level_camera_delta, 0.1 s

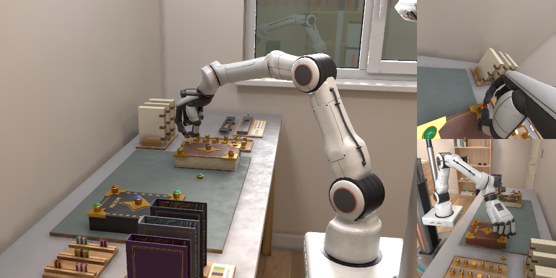R -77 535 1749, -3 100 4, -53 -5 84, 4, tips 24 47 155, 29 80 158, 9 64 89, -14 61 80, -31 59 72. Base. Camera 1423, 0 30 95, 100 -1 0

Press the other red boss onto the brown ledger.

R500499500500500500496t505517492i500484491m500500501r500500500l501500500 B500500500
